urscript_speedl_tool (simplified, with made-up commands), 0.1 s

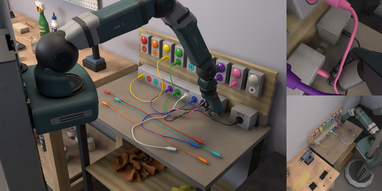R 272 762 1163, -18 79 59, 57 57 -59, 0, tips 13 39 124, 17 56 125, 7 44 63. Base. Camera 1656, 0 51 86, 100 1 0

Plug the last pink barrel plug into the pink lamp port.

speedl(in_tool([0.000, 0.000, 0.000, 0.00, 0.00, 0.00]), a=5)
rq_move(255)
set_thumb([0.000, 0.000, 0.000])
set_index([0.000, 0.000, 0.000])
set_middle([0.000, 0.000, 0.000])
set_base([0.000, 0.000, 0.00])
